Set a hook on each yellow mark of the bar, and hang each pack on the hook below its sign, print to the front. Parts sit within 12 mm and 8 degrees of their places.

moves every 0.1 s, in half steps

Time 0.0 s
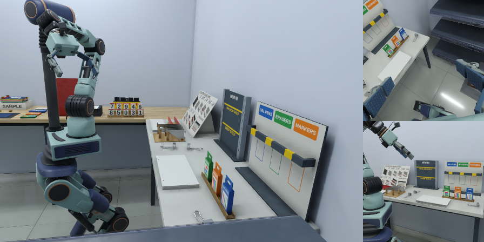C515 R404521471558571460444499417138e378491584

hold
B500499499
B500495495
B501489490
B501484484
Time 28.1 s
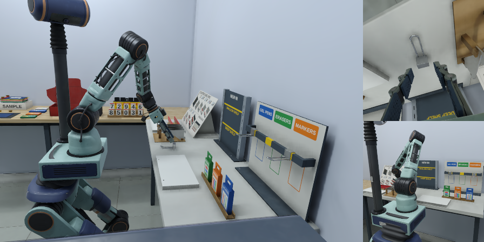C515 R489611559553585502494501600052e452491494

R514532499500502502500
R508522499
R504510500
R500504502
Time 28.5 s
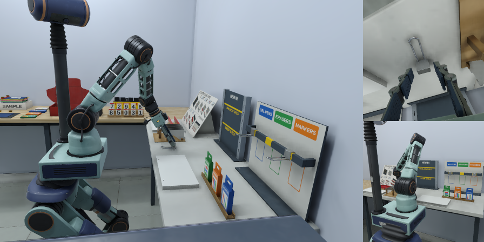C515 R492617559552585502495501600052e456494496

hold
hold
R500500498500500500460
R500500498500500500460
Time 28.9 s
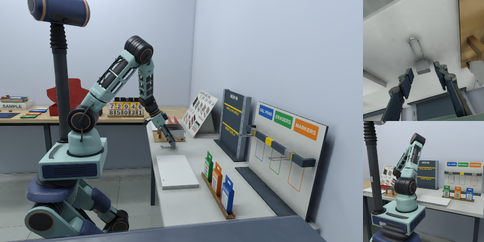C515 R492617559552585502495501600050e456494496

R500500500500500500460
R500500500500500500460
hold
hold
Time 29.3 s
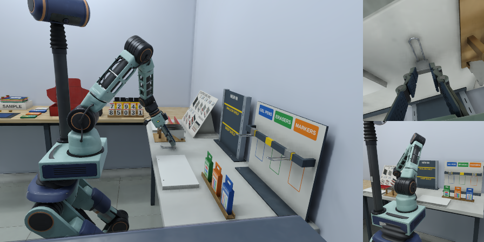C515 R492617559552585502495501600031e456494496

R500496500
R504478496e492490485
R509458489e477478470
R527440471500498498500e457464454
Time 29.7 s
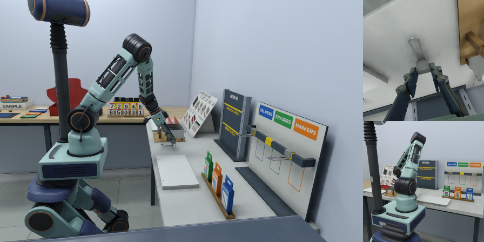C515 R492614559552585502495501600031e454492493

R543430451500496496500e440454442
R557426434501496494500e429454437
R564428425501496494500
R570432420499496494500
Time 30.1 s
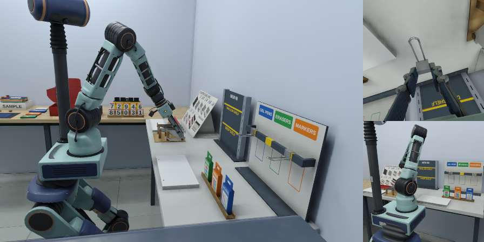C515 R504598546555584505492500600031e439483480

R572434418499496494500
R574438418499496494500
R572440418499496494500e457490472
R574442416499498494500e472496467
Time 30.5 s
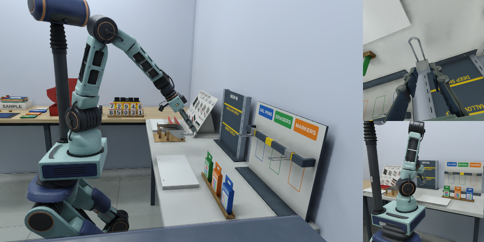C515 R520584528558581507488500599031e426478473

R575444412499498494500e488502459
R575446414499496494500e500508448
R575450414499496494500e511514436
R577450411499496494500e519520430
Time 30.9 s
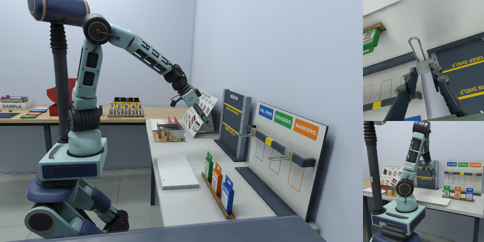C515 R536572510560579509486500599031e426480461

R577452411499496492500e522526427
R577454409499498492500
R579458409501498494500
R581462409501496494500
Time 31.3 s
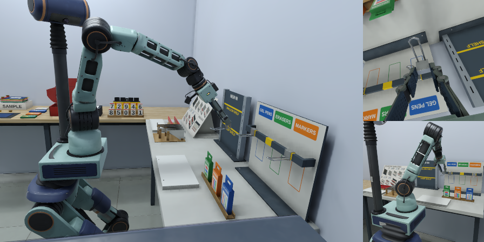C515 R551563493563577510484500599031e432487445

R581468409501496492500e538548438
R579472409499498492500e540552443
R581480407499498492500
R575492414
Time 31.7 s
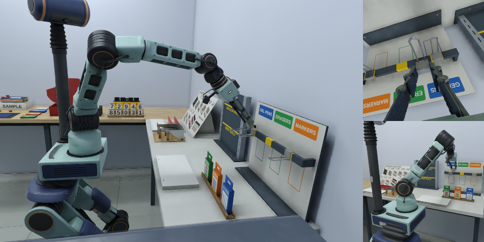C515 R571557471566574513480500598031e441499432

R566502423501498494500
R550510442
R534516458
R518510480
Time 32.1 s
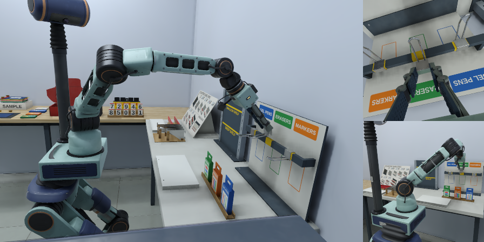C515 R581559459567572515479500598031e449509427

hold
hold
hold
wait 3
R498498502
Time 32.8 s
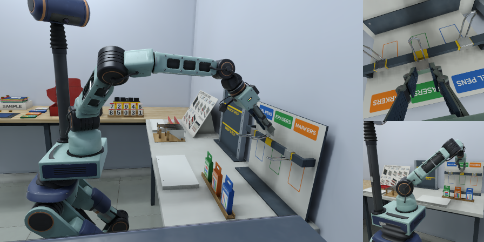C515 R583559457568572514479500598031e449509427

hold
hold
hold
R502510498
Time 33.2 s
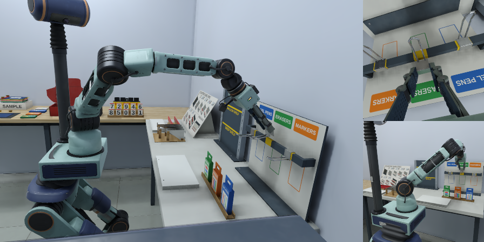C515 R583559457568572514479500598031e449509427

R502520496
R502520498
R502512500e506508495
R504508502498500502500
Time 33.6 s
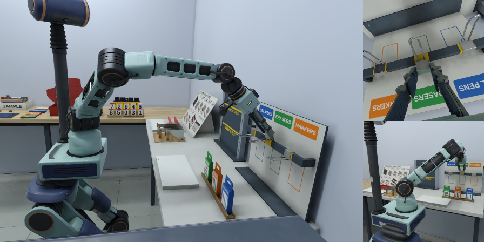C515 R583563457568572514479500598031e450510426

hold
R504502502500500502500
R506500499500500504500
R506502499499500510500
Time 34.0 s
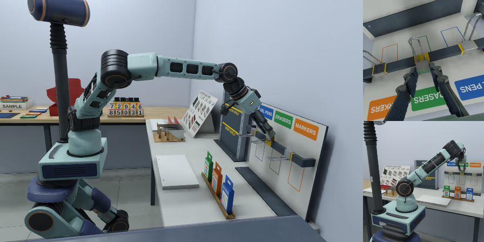C515 R584563457565574514479500598031e452511427

R506502501497500512500
R506506501496502515500
R506508501496502517500
R504514502496500517500
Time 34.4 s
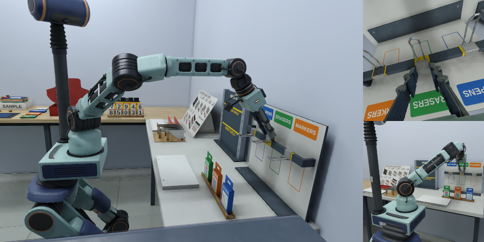C515 R585564457557581512480500598031e459513432

R504516500497500512500
R502514500499500508500
R500508500498500504500
hold
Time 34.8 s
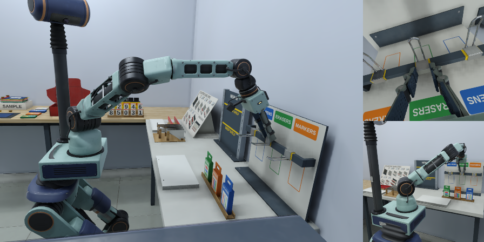C515 R586567458552585511479500598031e463516435

hold
R500502500500500500540
R500502500500500500540
R500502500500500502540
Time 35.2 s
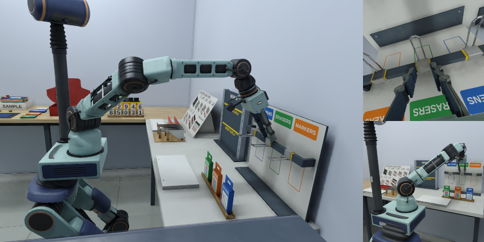C515 R586567457552585510479500598042e463516435

R500502502500500502540
R502500502500500500530
hold
hold
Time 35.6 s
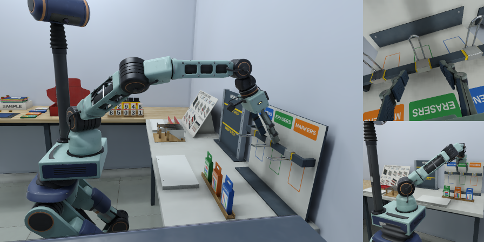C515 R586568458551585511479500598078e463516435

hold
R496500498
R479496496
R461494492
R438504486500500498500e437470460
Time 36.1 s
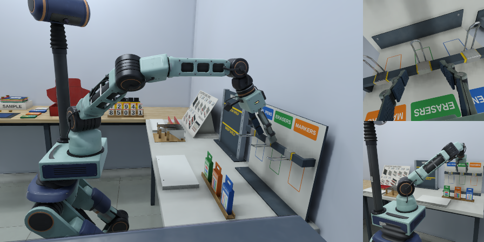C515 R583567457551585510479500598078e459513433

R418522485500500496500e416466451
R401538480502498496500
R395546481502498498500
R397554481502498498500
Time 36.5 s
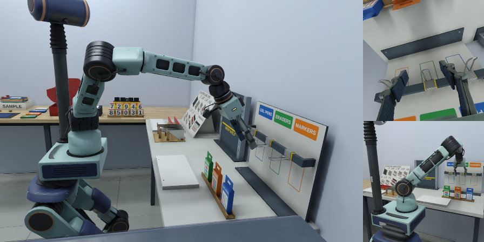C515 R562574452555583511479501598078e439505423

R397558481502498498500e409480474
R408556482502498498500e421488478
R424552486e438492486
R445544492e461494492
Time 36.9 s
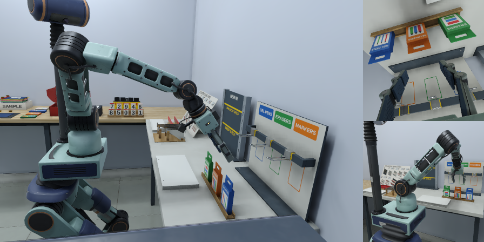C515 R542585449557581512479500598078e421501419

R465532494e477498494
R483518496
R496506498500500500500
hold
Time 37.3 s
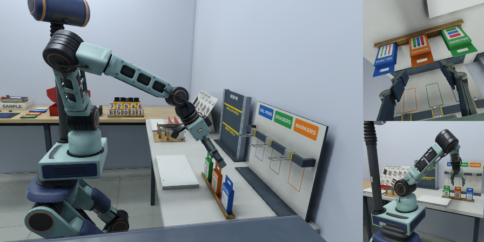C515 R537589448557581512479500598078e418500419

hold
R500518500
R502538500
R504554502
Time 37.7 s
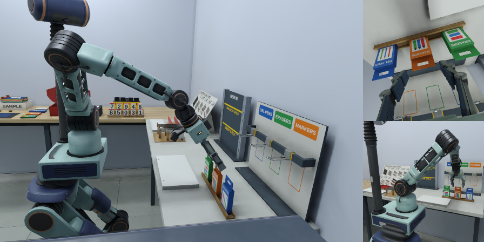C515 R537593448557581512479500598078e420500419

R504560502
R504560504502500500500
R502556502e530510499
R502544500e524508501
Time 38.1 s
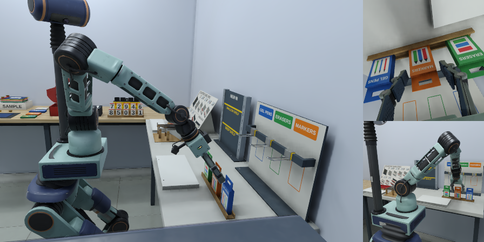C515 R538606448557581513479499598078e426502420

R500530500e519504506
R500514500
R500504500
hold
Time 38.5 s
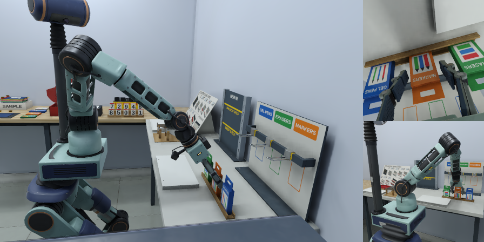C515 R538610448557581513479499598078e429503420

hold
R500500500500500500478
hold
hold
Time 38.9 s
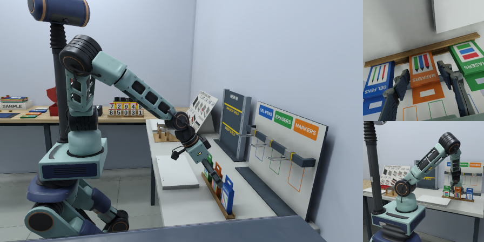C515 R538610448557581513479499598062e429502420

hold
hold
hold
R500496500
R500478500
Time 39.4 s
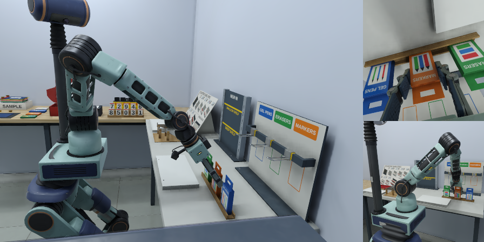C515 R538610448557581513479499598057e429502420

R502456498
R505432493
R514414484
R536416464e489524473
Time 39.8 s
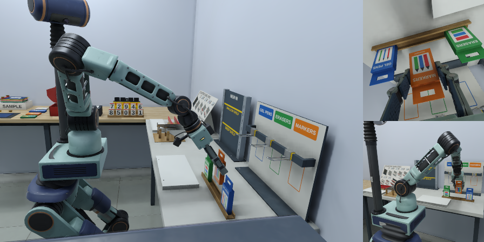C515 R541594446557581513479500598057e422502418

R560434443500500500500e517542466
R581464427e545554467
R587486426e562560473
R583502433e562558481
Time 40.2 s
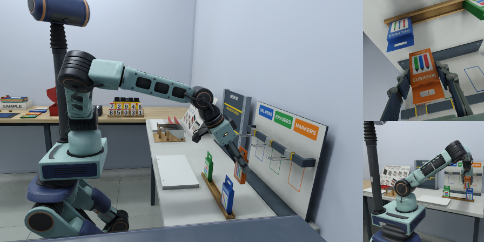C515 R558587431556582513478499598057e430513411

R574504442498502498500e559550492
R558502460
R542496477
R523496490
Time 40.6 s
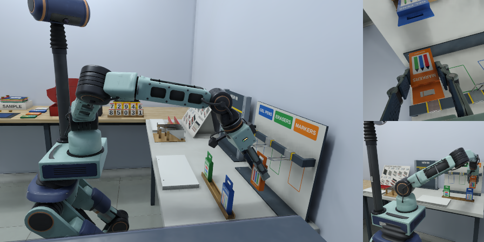C515 R569587424556582513478500598057e441522411

hold
hold
hold
R506500503502502498500
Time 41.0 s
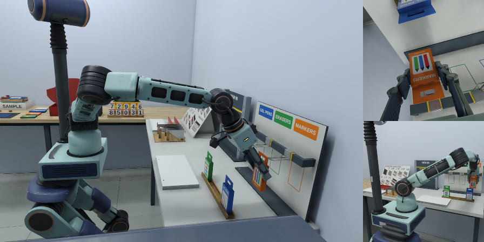C515 R569587424557582512479500598057e442522411

R515500508
R521502510500500498500
R523502506
R524504503
